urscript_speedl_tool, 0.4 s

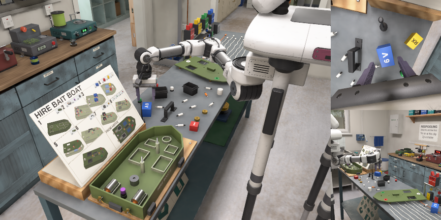R -109 701 1184, 0 100 0, -100 0 4, 63. Base. Camera 790, -1 55 84, 100 2 0

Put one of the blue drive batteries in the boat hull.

speedl(in_tool([0.001, -0.001, 0.102, 0.00, 0.00, 0.00]), a=5)
rq_move(108)
set_base([0.000, 0.000, 0.000])
